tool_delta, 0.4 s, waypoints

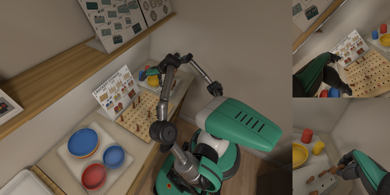R 326 801 1099, -2 99 13, -16 -13 98, 9, tips 17 36 125, 22 61 126, 3 58 124, -10 40 66, -21 39 59. L 60 569 625, 0 100 0, 83 0 -55, 96, tips 15 12 123, 21 -106 124, 4 -106 125, -13 -107 122, -28 -104 102. Base. Camera 1895, 3 75 66, 100 -4 0

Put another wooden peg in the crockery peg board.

R635434522499502476491t500512496i499494499m501494498r500500500l500500500 L500500500 B500500500
